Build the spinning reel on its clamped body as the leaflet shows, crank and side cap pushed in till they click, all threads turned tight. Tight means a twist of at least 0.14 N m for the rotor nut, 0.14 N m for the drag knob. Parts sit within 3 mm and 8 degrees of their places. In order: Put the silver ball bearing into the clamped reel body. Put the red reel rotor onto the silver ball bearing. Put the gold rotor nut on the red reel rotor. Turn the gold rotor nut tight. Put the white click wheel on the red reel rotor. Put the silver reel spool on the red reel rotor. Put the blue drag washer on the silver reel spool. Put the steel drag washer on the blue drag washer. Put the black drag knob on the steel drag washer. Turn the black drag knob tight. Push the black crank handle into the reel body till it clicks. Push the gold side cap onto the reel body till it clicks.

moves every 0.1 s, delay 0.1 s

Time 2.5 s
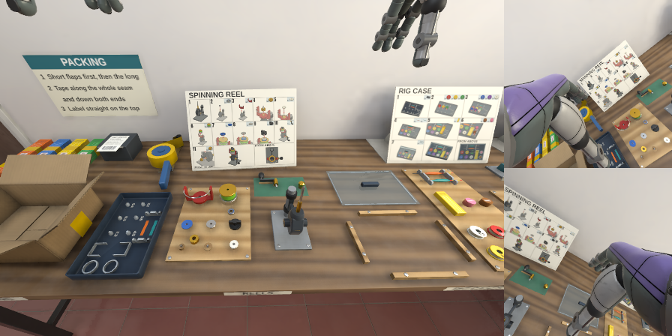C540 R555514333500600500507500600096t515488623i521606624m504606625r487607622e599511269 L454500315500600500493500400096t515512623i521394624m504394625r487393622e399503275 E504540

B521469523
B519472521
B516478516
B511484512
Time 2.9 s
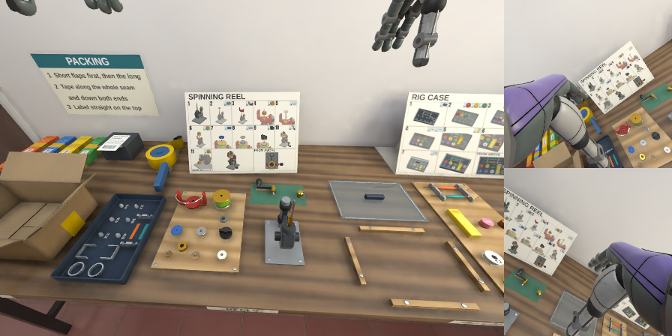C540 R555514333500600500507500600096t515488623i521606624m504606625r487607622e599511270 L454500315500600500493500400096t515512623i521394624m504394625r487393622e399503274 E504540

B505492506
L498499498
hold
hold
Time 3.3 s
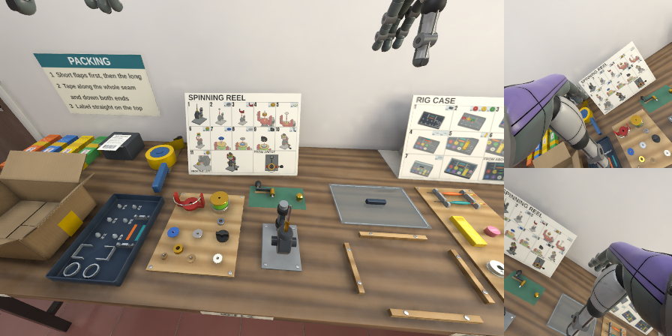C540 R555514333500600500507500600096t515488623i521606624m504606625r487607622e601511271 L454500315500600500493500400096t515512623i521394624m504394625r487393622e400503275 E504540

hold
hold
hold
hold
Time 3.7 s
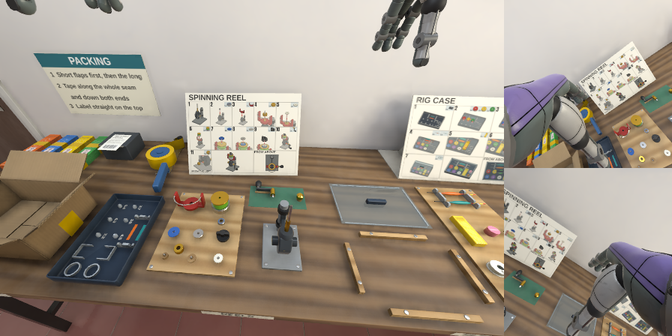C540 R555514333500600500507500600096t515488623i521606624m504606625r487607622e601511271 L454500315500600500493500400096t515512623i521394624m504394625r487393622e400503275 E504540

E500499
E498490
E495478
E494475
hold
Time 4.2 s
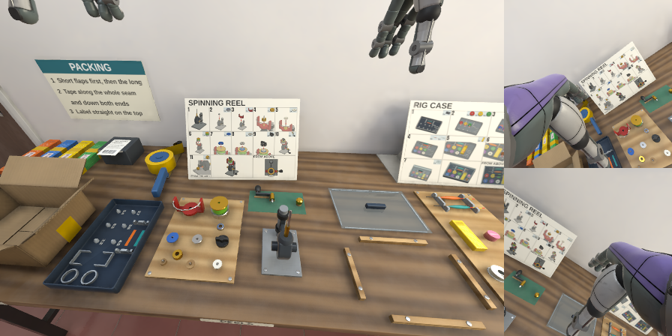C538 R554515333500600500506500600096t515488623i521606624m504606625r487607622e600512272 L453501315500600500494500400096t515512623i521394624m504394625r487393622e400504274 E504538

hold
hold
hold
hold
hold
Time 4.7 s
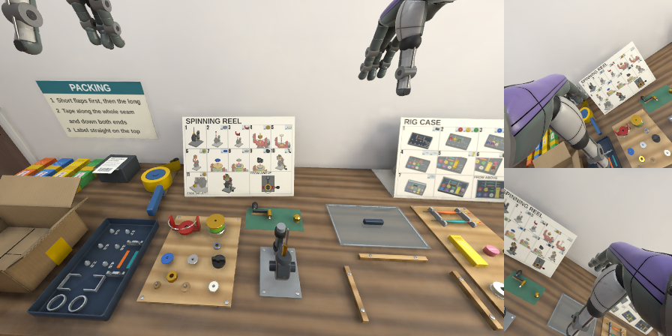C534 R553516333500600500505500600096t515488623i521606624m504606625r487607622e600513273 L452502313500600500495500400096t515512623i521394624m504394625r487393622e399506272 E503534

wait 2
Li498500500m500512501r500507501
Li496500500m500543488r500533498
Li495500500m501559464r502562474
Lm502546454r502556453
Li498500500m502522464r504532449
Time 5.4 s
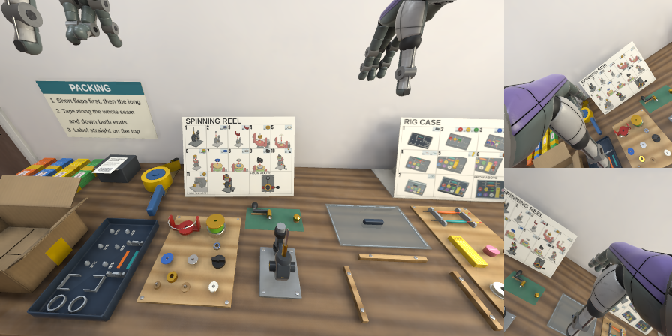C534 R553516333500600500505500600096t515488623i521606624m504606625r487607622e600513273 L452502313500600500495500400077t515512623i517395624m505446604r487442610e399506272 E503534

Lm501505484r502508471
Lm501502493
Lm500500495r500500495
R505500500 L501505501500498500500t500498501i500502501
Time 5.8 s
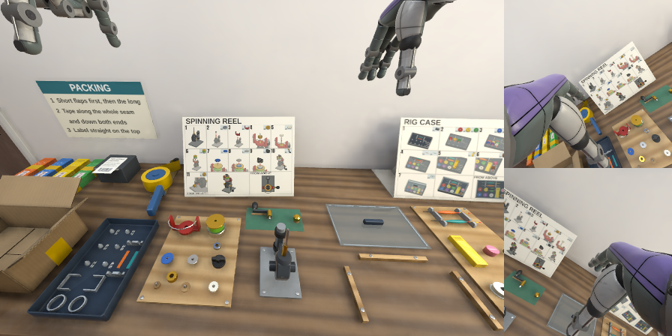C534 R553516333500600500505500600096t515488623i521606624m504606625r487607622e600513273 L452502313500600500495500400072t515512623i516395624m506457577r490460570e399506272 E503534

R516500499e510498489 L503516503500495500500t500492502i500508502m500500497e495502496
R529500499e517498482 L506528505500491500500t500496501i500504501m500500499e492502492
R543500498 L509540506500487500500e493503494
R551500497 L511548508500484500500t500498500i499501500m500500501e497507501
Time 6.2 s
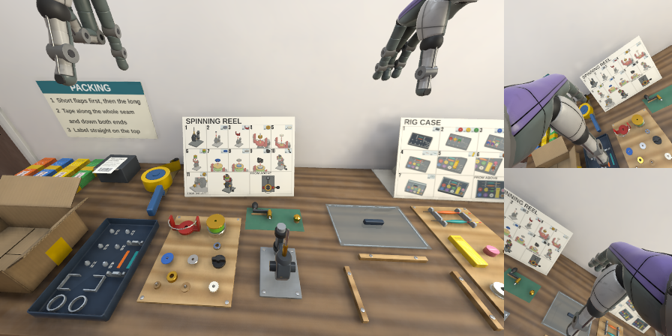C534 R562516333500600500505500600096t515488623i521606624m504606625r487607622e604513269 L454511315500600500506500400064t515507624i516400625m506456573r490460566e398506270 E503534

R552500498 L511550509500484500500t500494502i500508502m500501500r500500499e500505503
R546501499 L510551509500484500500t500499500i500503500m500500501r500501500e503505506
R536500498 L510552508500483500500t500498500i500503500r500500501e507508512
R523500498 L511551508500483500500t500495499i500501499r500500501e510507515
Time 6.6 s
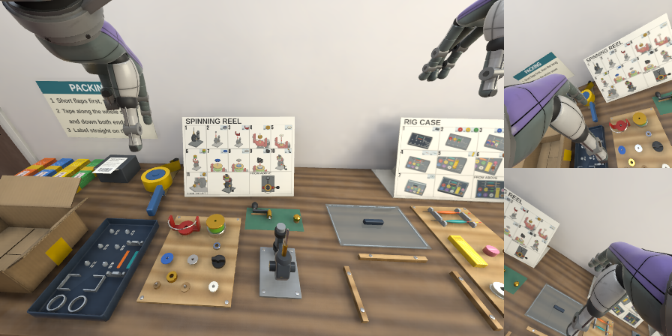C534 R583516332500600500505500600096t515488623i521606624m504606625r487607622e611516260 L458534319500600500530500405059t515504625i515405626m506457574r490460566e397508271 E503534

R510500500 L511549509500484500500i500503499e514501514
L511551509500484500500t500491501i500513501m500500498r500500498e515503516
L510551509501484500500t500501500i500501500m500500499r500500499e518505518
L511551509501483499500t500498499i500504495m500500501e522506520
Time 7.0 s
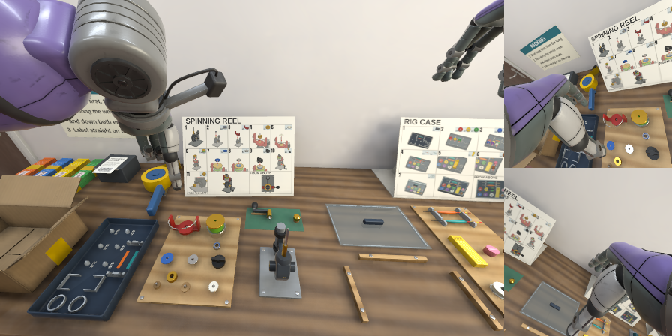C534 R587516332500600500505500600096t515488623i521606624m504606625r487607622e613517258 L463556323500600500553500415048t516497625i515412626m506456574r490460566e403511278 E503534

L511551509500483500500i500501493m500500501r500500501e524511522
L510549509500484500500t500496495i500504492e525518522
L510550508500484500500t499495493i499504493e524523521
Re500500500 L510550508500484500500t500492486i500504492e526527520
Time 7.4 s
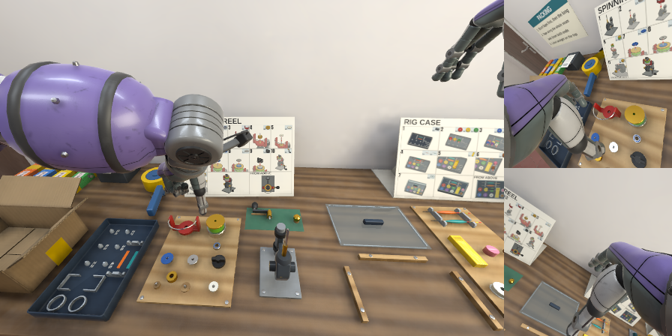C534 R587516332500600500505500600096t515488623i521606624m504606625r487607622e613517258 L468578326500600499572500431044t516494622i515415618m506456574r490460566e413516288 E503534

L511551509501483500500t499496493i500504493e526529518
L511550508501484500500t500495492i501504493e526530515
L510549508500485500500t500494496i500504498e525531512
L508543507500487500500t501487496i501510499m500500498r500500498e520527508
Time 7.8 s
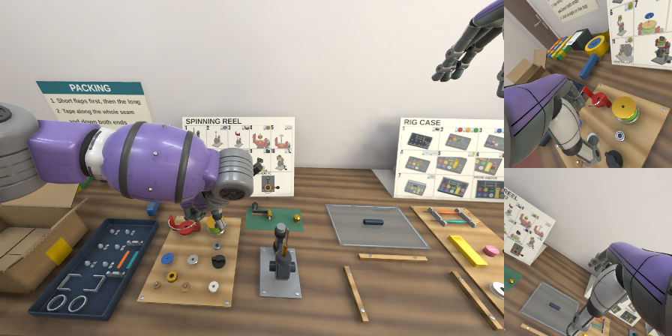C534 R587516332500600500505500600096t515488623i521606624m504606625r487607622e613517258 L472601330500600500587500451034t515487612i516421609m506456574r490460566e425529296 E503534

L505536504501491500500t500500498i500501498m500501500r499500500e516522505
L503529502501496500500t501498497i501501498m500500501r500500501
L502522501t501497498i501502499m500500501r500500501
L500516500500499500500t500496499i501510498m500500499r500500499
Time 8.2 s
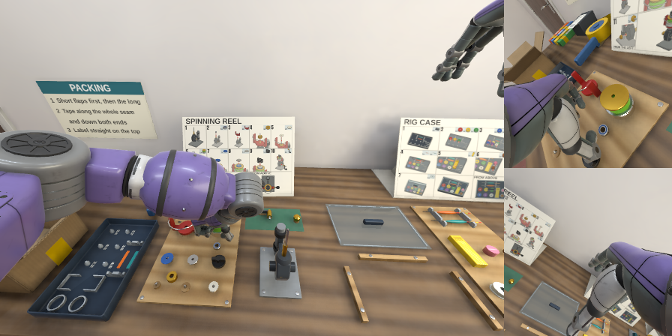C534 R587516332500600500505500600096t515488623i521606624m504606625r487607622e613517258 L474616332499600500592500461027t516482608i516425608m506457574r490460566e433539298 E503534

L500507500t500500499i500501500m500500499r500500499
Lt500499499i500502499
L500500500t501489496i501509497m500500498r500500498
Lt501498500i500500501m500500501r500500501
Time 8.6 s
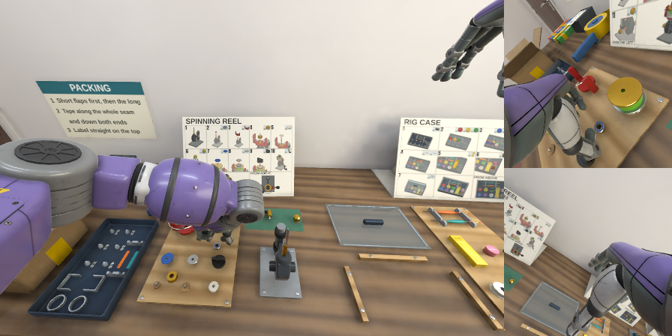C534 R587516332500600500505500600096t515488623i521606624m504606625r487607622e613517258 L474619332499600500592500462021t516479606i517429607m506457574r490460565e434542299 E503534

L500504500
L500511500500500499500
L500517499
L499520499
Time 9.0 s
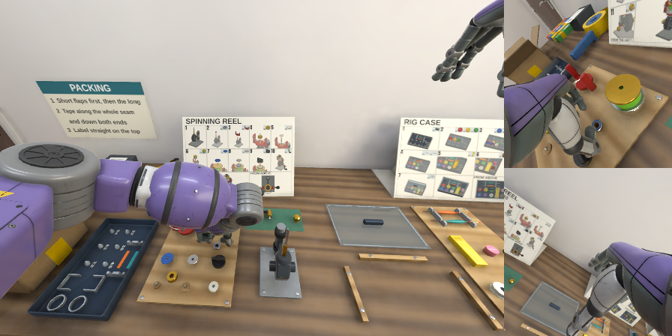C534 R587516332500600500505500600096t515488623i521606624m504606625r487607622e613517258 L474622332500600500592500462019t517477606i517429608m506457574r490460566e434543298 E503534

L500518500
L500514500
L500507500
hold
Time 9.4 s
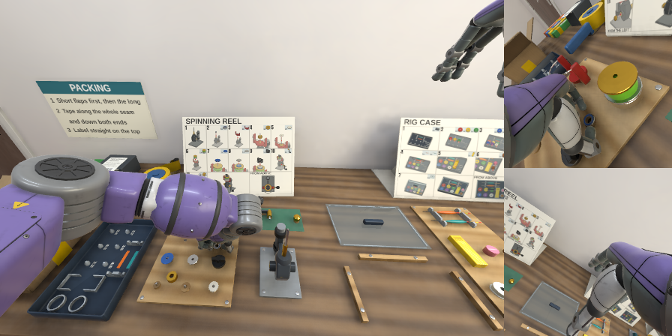C534 R587516332500600500505500600096t515488623i521606624m504606625r487607622e613517258 L474629332500600500593500462019t517477606i517429608m506457574r490460566e435548298 E503534

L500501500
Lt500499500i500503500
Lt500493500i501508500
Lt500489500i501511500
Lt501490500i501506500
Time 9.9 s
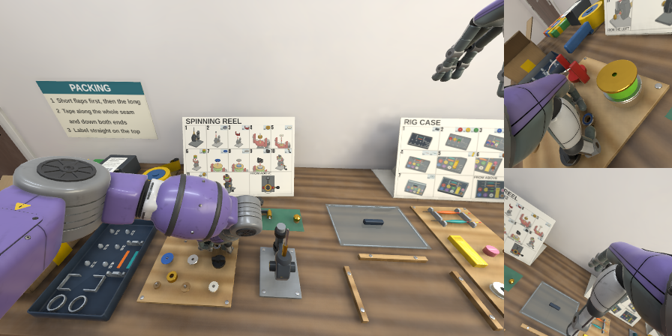C534 R587516332500600500505500600096t515488623i521606624m504606625r487607622e613517258 L474629332500600500592500462017t517476607i517432608m506457574r490460566e435548298 E503534

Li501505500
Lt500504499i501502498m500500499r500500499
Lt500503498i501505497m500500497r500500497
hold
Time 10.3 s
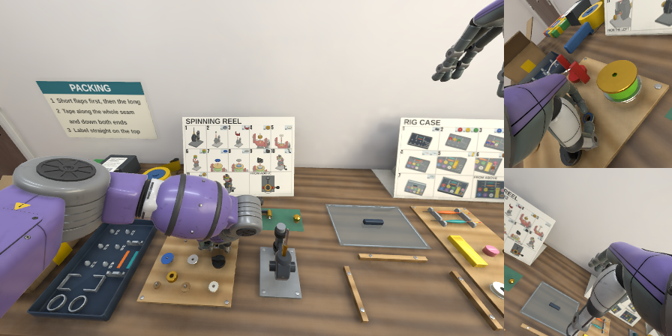C534 R587516332500600500505500600096t515488623i521606624m504606625r487607622e613517258 L474629332500600500592500462008t517469607i518437609m506457574r490460566e435548298 E503534

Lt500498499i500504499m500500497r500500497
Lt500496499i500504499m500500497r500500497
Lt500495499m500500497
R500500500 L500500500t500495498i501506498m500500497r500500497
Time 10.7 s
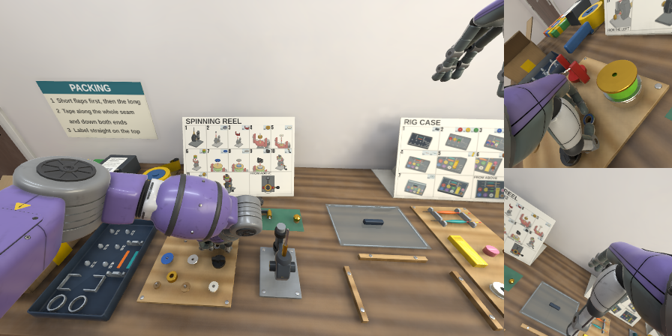C534 R587516332500600500505500600096t515488623i521606624m504606625r487607622e613517258 L474629332500600500592500462009t517472606i518439607m506457570r490460562e435548298 E503534

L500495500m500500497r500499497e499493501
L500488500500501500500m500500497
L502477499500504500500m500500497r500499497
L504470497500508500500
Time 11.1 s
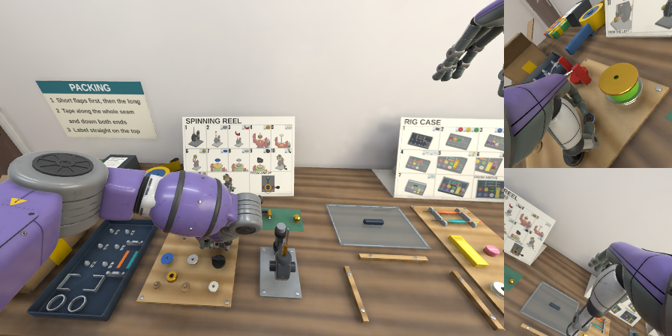C534 R587516332500600500505500600096t515488623i521606624m504606625r487607622e613517258 L474626332500600500592500461008t518470607i518439608m506457567r490459559e435545298 E503534

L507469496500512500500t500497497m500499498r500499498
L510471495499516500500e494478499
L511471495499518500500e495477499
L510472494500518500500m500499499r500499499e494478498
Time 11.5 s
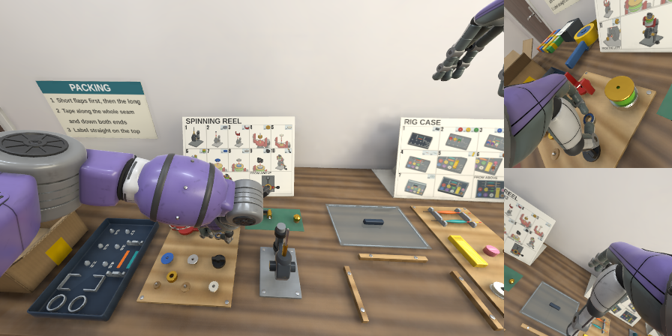C534 R587516332500600500505500600096t515488623i521606624m504606625r487607622e613517258 L477613330501600500584499446008t518470607i518439609m506456564r490458556e432537298 E503534

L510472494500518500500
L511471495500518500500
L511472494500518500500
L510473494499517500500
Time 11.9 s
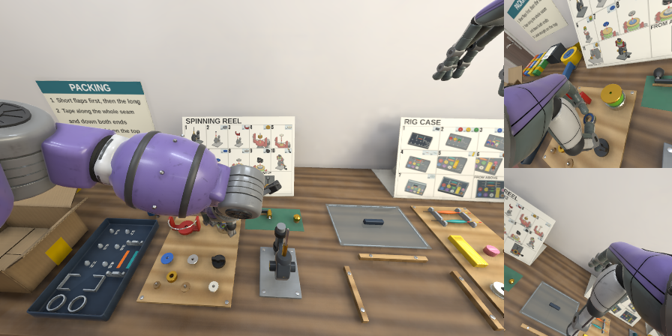C534 R587516332500600500505500600096t515488623i521606624m504606625r487607622e613517258 L482600328500600500566500425008t518470607i518439609m506455563r490457555e429528297 E503534

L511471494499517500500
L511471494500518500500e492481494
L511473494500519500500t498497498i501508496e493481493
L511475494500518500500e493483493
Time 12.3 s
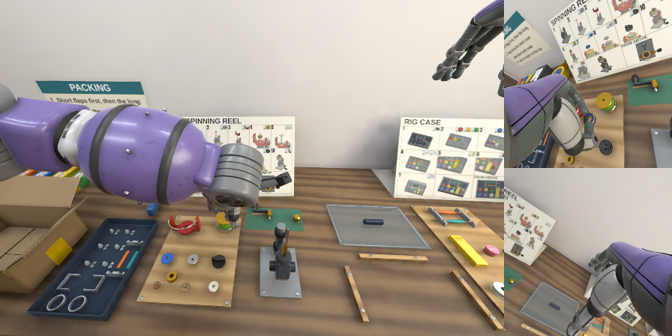C534 R587516332500600500505500600096t515488623i521606624m504606625r487607622e613517258 L487588325500600500544500410008t518470607i518439609m506455563r490457555e425521295 E503534

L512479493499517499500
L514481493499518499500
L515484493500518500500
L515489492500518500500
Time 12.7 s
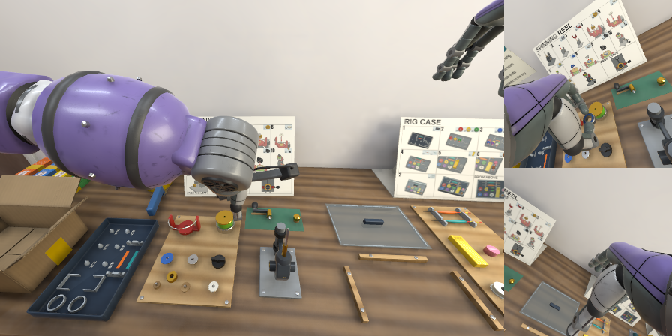C534 R587516332500600500505500600096t515488623i521606624m504606625r487607622e613517258 L492578322500600499517499402008t517470607i518439609m506455563r490457555e422515292 E503534

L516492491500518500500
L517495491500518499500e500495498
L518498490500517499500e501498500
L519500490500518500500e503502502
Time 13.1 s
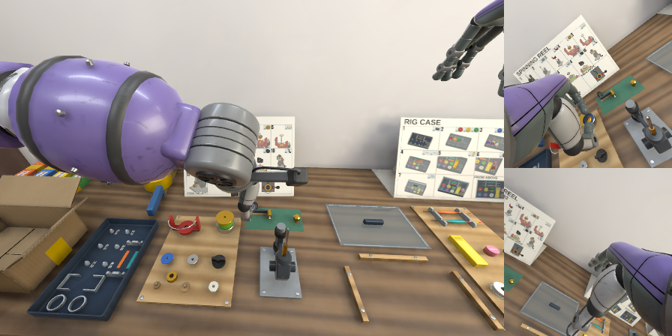C534 R587516332500600500505500600096t515488623i521606624m504606625r487607622e613517258 L499574318500600499490499400008t517470607i518439609m506455563r490457555e422513291 E503534

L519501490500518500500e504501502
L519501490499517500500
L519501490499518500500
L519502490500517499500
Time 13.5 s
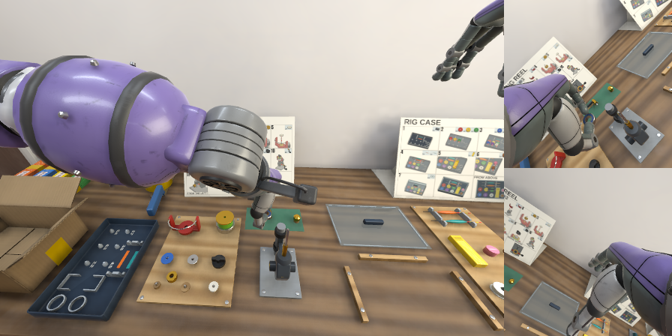C534 R587516332500600500505500600096t515488623i521606624m504606625r487607622e613517258 L508575314499600499464499407008t517470607i518439609m506455563r490457555e424513292 E503534

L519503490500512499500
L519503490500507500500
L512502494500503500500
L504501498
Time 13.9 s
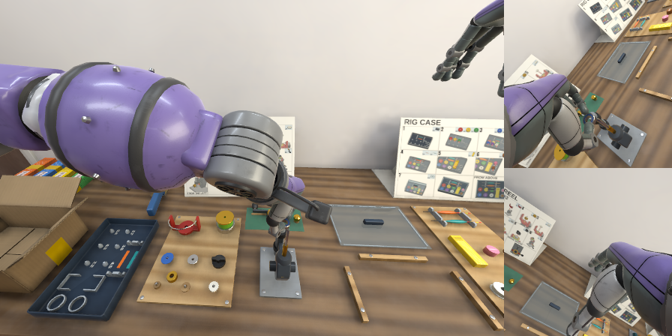C534 R587516332500600500505500600096t515488623i521606624m504606625r487607622e613517258 L516576309499600499447499415008t517470607i518439609m506455563r490457555e428515294 E503534

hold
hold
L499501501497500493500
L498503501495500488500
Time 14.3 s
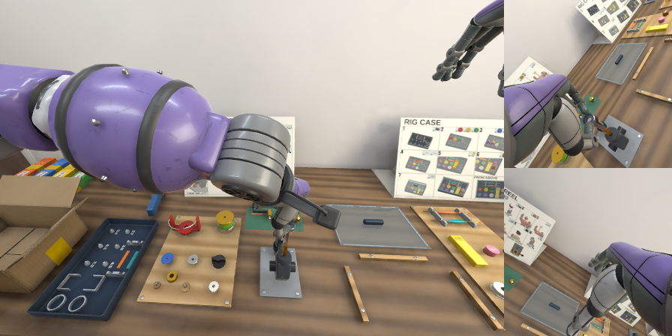C534 R587516332500600500505500600096t515488623i521606624m504606625r487607622e613517258 L517576309500600499446499416008t517470607i518439609m506455563r490457555e429515295 E503534

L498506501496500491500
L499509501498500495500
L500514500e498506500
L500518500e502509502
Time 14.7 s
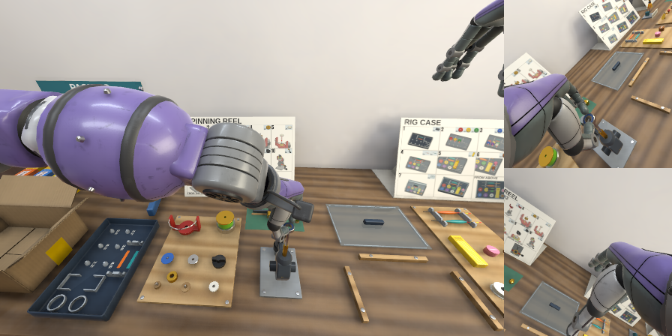C534 R587516332500600500505500600096t515488623i521606624m504606625r487607622e613517258 L517578309512599494446501416008t517470607i518439609m506455563r490457555e423521294 E503534

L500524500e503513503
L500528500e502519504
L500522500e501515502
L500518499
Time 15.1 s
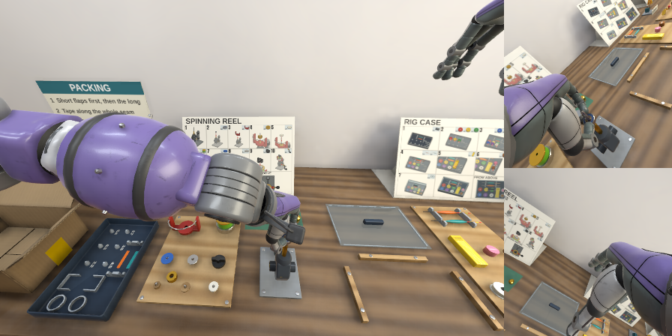C534 R587515332500600501505499600096t515488623i521606624m504606625r487607622e613517258 L517588309513599494446502416008t517470607i518439609m506455563r490457555e423526295 E503534

L500512501
L500514500t499498499i501506497
L500508500t500499499i501502499
Lt500501500i500499500
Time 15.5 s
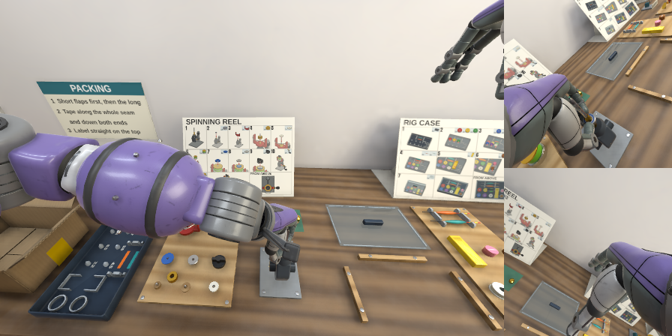C534 R587517332500600500505500600096t515488623i521606624m504606625r487607622e613517258 L517596309513599493446501416008t517470607i518439608m506455563r490457555e423532295 E503534

Li500498500
Lt500503500i499497500
Lt500505500i499493500m500501503r500501503
Lt500507500i499491500m500500506r500501505
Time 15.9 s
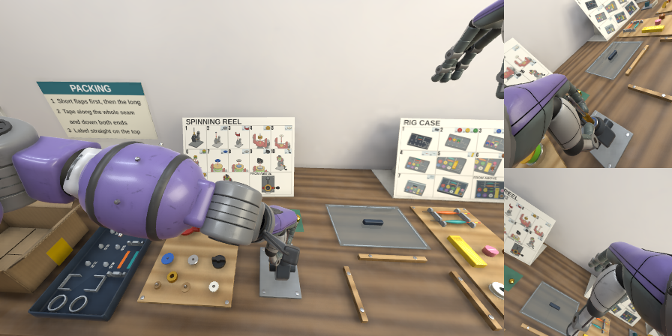C534 R587517332500600500505500600096t515488623i521606624m504606625r487607622e613517258 L517596309513599494446502416010t517471607i518437608m506455563r490457555e424533296 E503534

Lt500505499i499493499m500500506r500501506
Lt500502499m500500506r500501505
Lm500501505r500501505
L500498500m500501504r500501504
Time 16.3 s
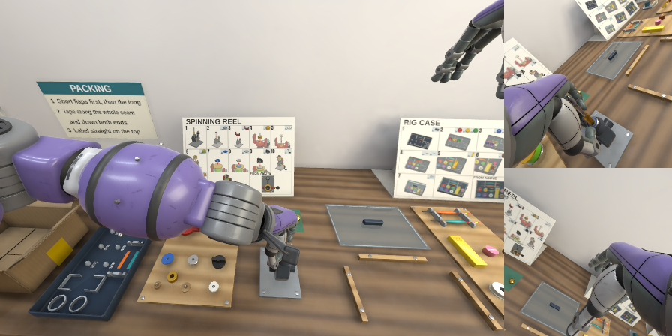C534 R587517332500600500505500600096t515488623i521606624m504606625r487607622e613517258 L517596309513599494446502416021t517478607i517429608m506455570r490458561e423533295 E503534

L500491500m500501503r500501503
L500483500
L500473500m500500501e500481498
L500465500e498473496
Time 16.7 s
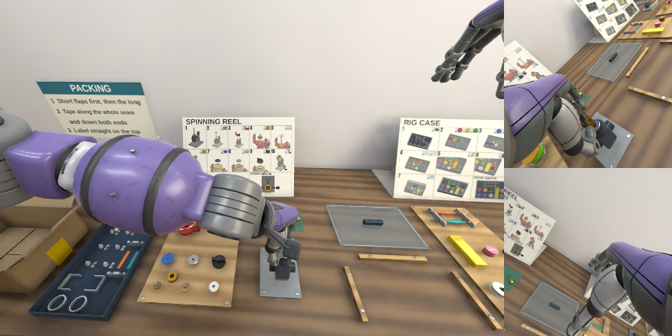C534 R587517332500600500505500600096t515488623i521606624m504606625r487607622e613517258 L517593309513599494446502416020t517477606i517428608m506457574r490460566e423530295 E503534

L500462500
L500463500
L500472500
L500480501
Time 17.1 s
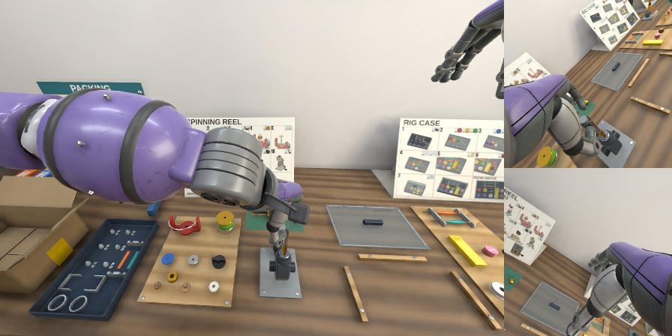C534 R587517332500600500505500600096t515488623i521606624m504606625r487607622e613517258 L517577309513599494446502416020t517477606i517428608m506457574r490460566e422520293 E503534

L500490500
L500497500
hold
hold
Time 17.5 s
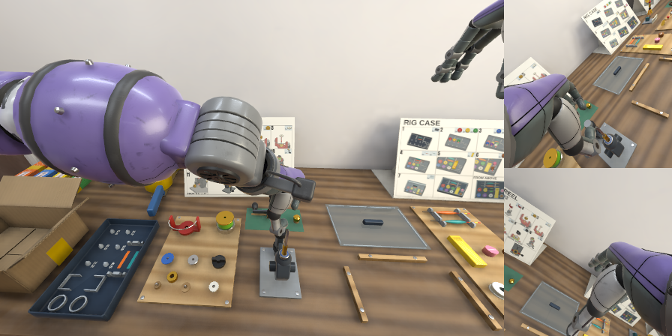C534 R587517332500600500505500600096t515488623i521606624m504606625r487607622e613517258 L517571309513599494446502416020t517477606i517428608m506457574r490460566e422517292 E503534

Lt500500501i500499502
Lt501505509i500492511m499499512
Lt502517517i501479517m498487534
Lt499529516i504471514m499456548
Lt500529508i507476506m501442538
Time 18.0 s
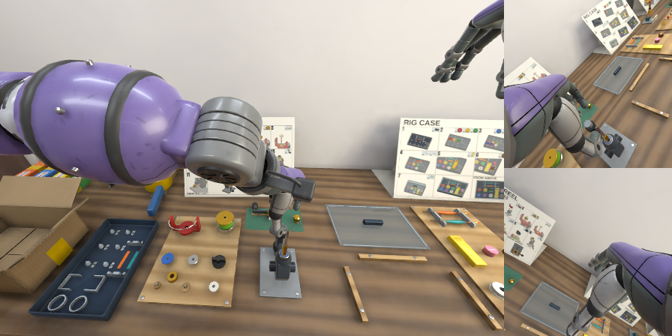C534 R587517332500600500505500600096t515488623i521606624m504606625r487607622e613517258 L517572309513599494446502416039t518487619i517413623m505452597r490460566e422517292 E503534

Lt498519501m502452518
Lt498508498i504496499m502473502
Lt498503499
hold
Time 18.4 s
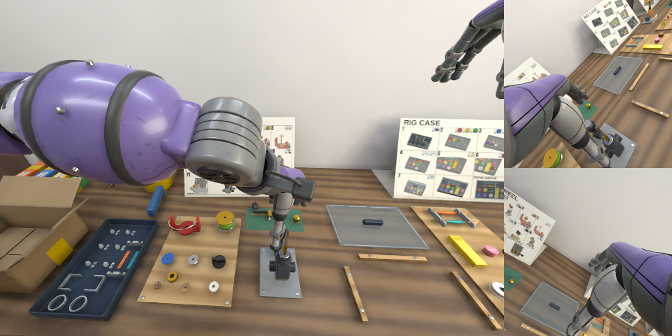C534 R587517332500600500505500600096t515488623i521606624m504606625r487607622e613517258 L517572309513599494446502416096t516511623i523396625m506396626r490460566e422517292 E503534

hold
hold
L492499505501505500500
L481498510502511501500
L468498517502518501500
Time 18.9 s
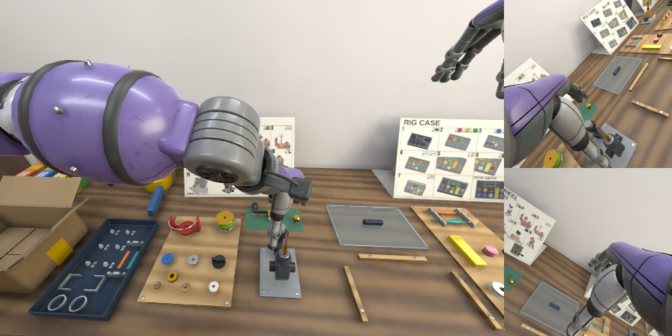C534 R587517332500600500505500600096t515488623i521606624m504606625r487607622e613517258 L516571310512599494443502418096t515512623i524394624m507394625r490460566e420517292 E503534

L457498523502524502500
L452502526503526501500
L450508527504526501500
L449517528504524501500
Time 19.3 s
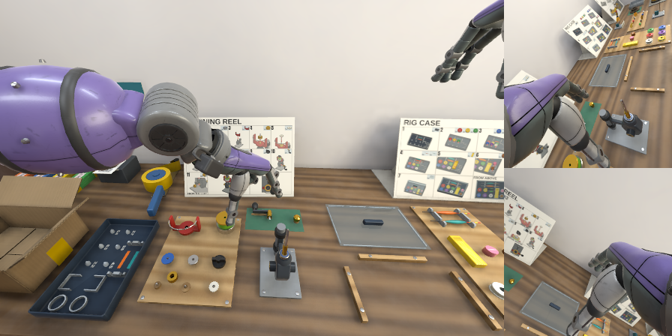C534 R587517332500600500505500600096t515488623i521606624m504606625r487607622e613517258 L499571319509599494420503440096t515512623i524394624m507394625r490460566e404523283 E503534

L451524527503521501500e485521489
L452528527503519501500
L452530526503518502500
L450532527503518502500
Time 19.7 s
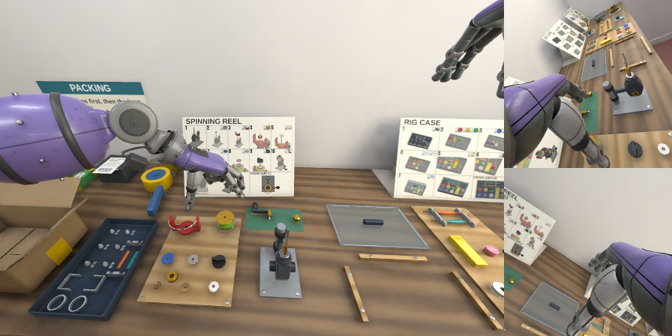C534 R587516332500600500505500600096t515488623i521606624m504606625r487607622e613517258 L477580331506600496405505469096t515512623i524394624m507394625r490460566e396532277 E503534

L453531526503518502500
L456531525503517502500e511514510
L460531523502515501500e515512513
L473529515502510501500
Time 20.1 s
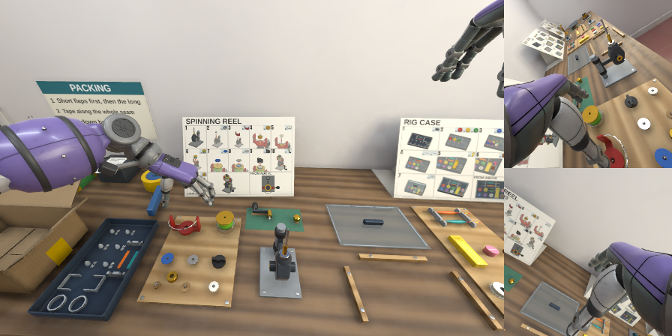C534 R587516332500600500505500600096t515488623i521606624m504606625r487607622e613517258 L456594342504600499400504495096t515512623i524394624m507394625r490460566e398541279 E503534

L487526507
L497516502501501501500
hold
L500500500
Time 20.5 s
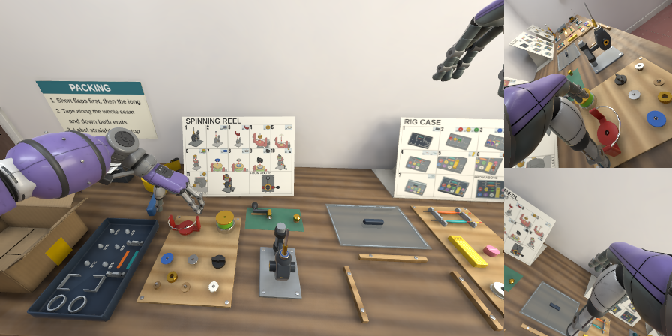C534 R587516332500600500505500600096t515488623i521606624m504606625r487607622e613517258 L448604346504600500400504504096t515512623i524394624m507394625r490460566e402546282 E503534

hold
hold
hold
L500508501
L501516501500500501500
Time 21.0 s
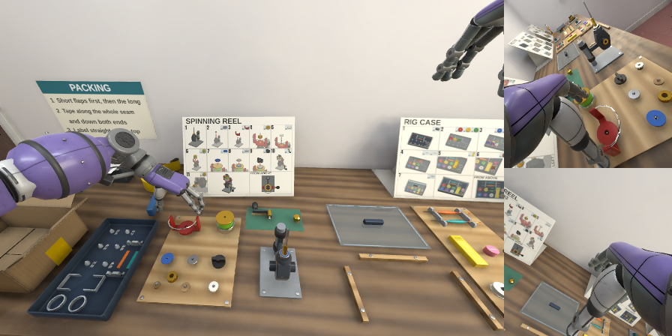C534 R587516332500600500505500600096t515488623i521606624m504606625r487607622e613517258 L448605346503600500400503504096t515512623i524394624m507394625r490460566e402546282 E503534

L501520500
L501519500
L501515501
L501510500
